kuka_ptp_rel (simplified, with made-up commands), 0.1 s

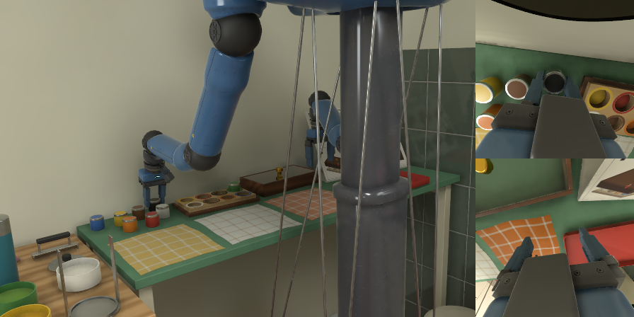R joints 23 14 102 0 -115 -23, 472 -384 110, 1 0 -100, 0 -100 0, 94. L joints 0 27 68 1 -80 -3, 653 216 41, 26 -1 -97, -4 -100 0, 43. Torso joints 770. Base. Camera -848 817 537, 82 -52 -22, -54 -84 -6

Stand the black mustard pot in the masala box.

L: PTP_REL {A1 -0.14, A2 0.13, A3 2.89, A4 -0.04, A5 -3.02, A6 0.18}
L: GRIP(38.2)
